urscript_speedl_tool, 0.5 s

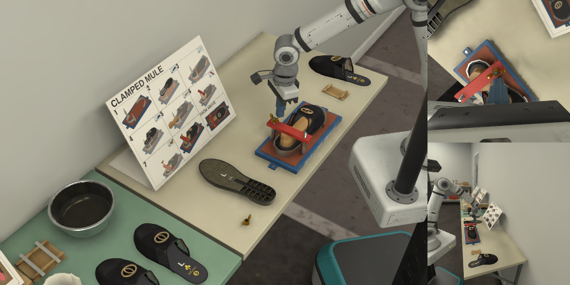R 199 1030 1234, 0 100 0, -34 0 94, 0. Base. Camera 1156, 0 68 73, 100 0 0

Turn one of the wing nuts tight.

speedl(in_tool([0.069, -0.033, 0.003, 0.00, 0.00, 0.00]), a=5)
rq_move(254)
set_base([0.000, 0.000, 0.000])
